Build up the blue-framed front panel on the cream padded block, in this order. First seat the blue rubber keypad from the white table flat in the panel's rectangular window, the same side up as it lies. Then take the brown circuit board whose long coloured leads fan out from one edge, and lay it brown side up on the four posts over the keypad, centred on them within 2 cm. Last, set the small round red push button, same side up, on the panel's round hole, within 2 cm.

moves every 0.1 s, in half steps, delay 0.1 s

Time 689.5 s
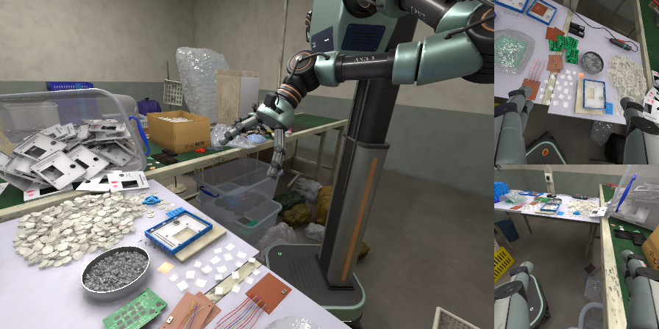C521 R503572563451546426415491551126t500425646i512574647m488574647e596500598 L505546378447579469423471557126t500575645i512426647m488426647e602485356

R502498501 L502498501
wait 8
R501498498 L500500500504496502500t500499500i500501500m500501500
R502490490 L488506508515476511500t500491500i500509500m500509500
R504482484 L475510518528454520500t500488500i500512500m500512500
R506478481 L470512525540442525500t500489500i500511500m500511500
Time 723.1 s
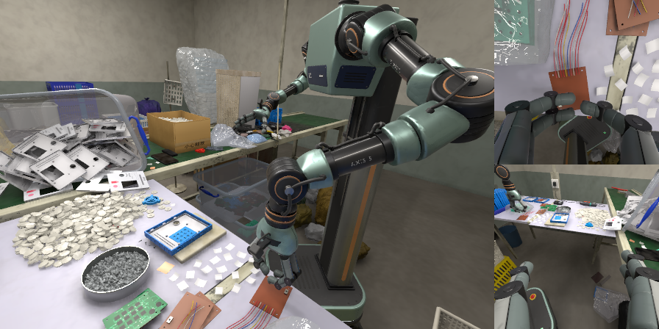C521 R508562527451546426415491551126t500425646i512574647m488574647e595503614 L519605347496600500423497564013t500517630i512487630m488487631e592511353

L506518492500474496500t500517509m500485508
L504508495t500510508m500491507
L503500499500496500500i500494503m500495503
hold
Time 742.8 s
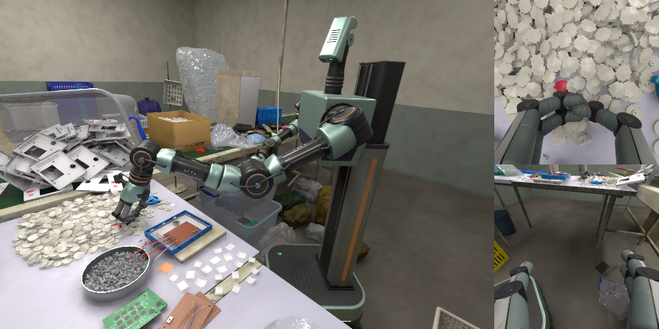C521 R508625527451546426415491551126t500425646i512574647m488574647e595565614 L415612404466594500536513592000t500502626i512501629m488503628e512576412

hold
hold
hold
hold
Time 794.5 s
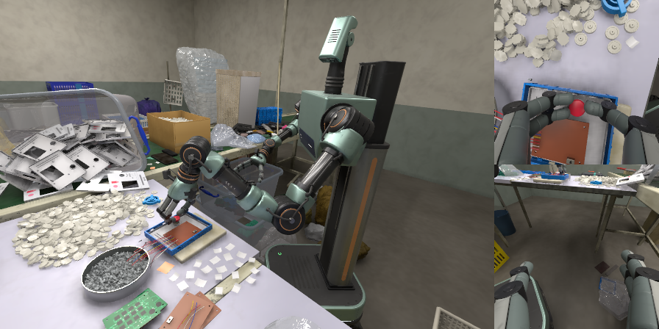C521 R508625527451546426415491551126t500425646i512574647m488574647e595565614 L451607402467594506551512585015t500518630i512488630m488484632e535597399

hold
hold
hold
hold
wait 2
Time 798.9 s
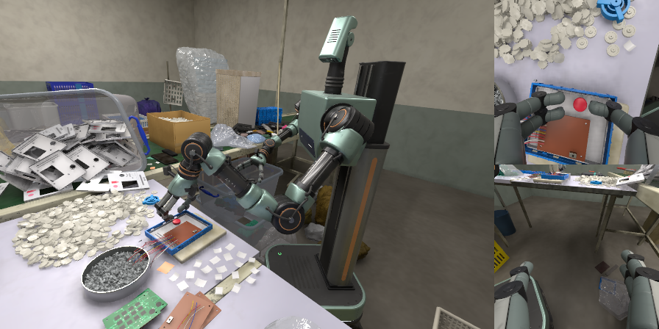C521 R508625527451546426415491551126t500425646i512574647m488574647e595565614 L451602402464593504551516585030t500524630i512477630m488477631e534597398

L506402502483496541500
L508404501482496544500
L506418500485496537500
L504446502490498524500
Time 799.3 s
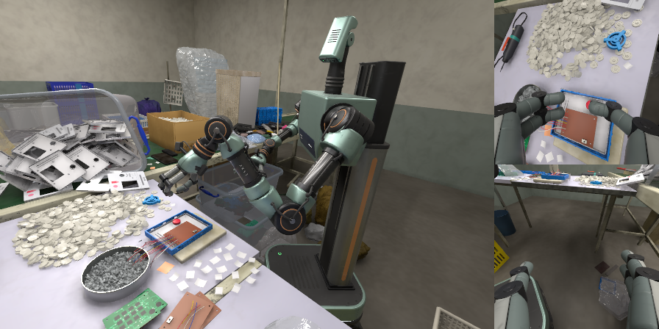C521 R508625527451546426415491551126t500425646i512574647m488574647e595565614 L451585402443582494543536583030t500524630i512477630m488477631e536598399

L500476500495498511500
hold
hold
L503500499
hold
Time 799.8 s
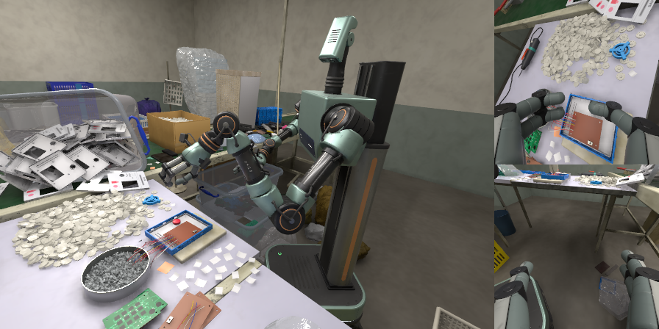C521 R508625527451546426415491551126t500425646i512574647m488574647e595565614 L451578402434574490537544582030t500524630i512477630m488477631e536599400

hold
L503500499
hold
hold
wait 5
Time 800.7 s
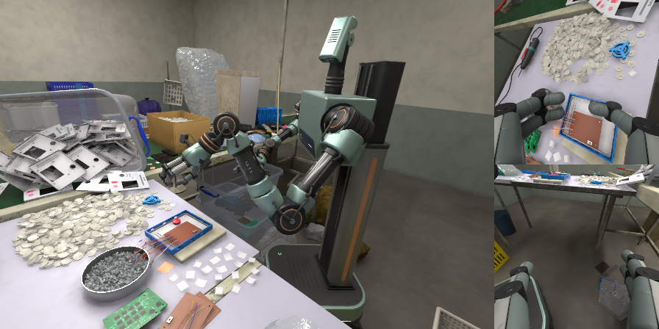C521 R508625527451546426415491551126t500425646i512574647m488574647e595565614 L451578402434574490537544582030t500524630i512477630m488477631e536599400

hold
hold
hold
hold
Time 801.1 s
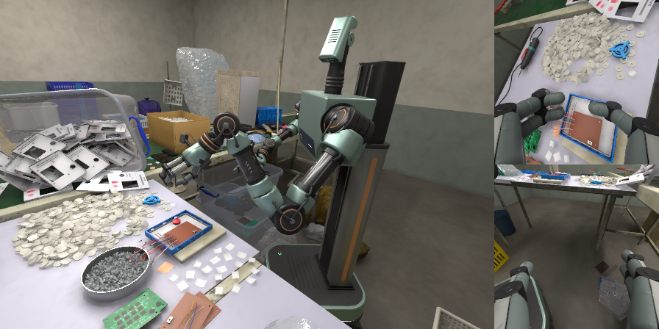C521 R508625527451546426415491551126t500425646i512574647m488574647e595565614 L451578402434574490537544582030t500524630i512477630m488477631e536599400

hold
hold
hold
hold
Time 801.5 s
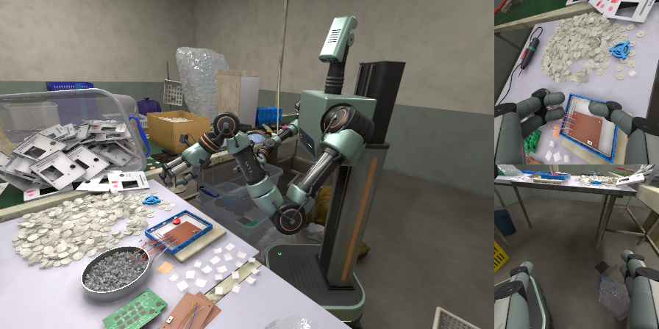C521 R508625527451546426415491551126t500425646i512574647m488574647e595565614 L451578402434574489537544582030t500524630i512477630m488477631e536599400

done
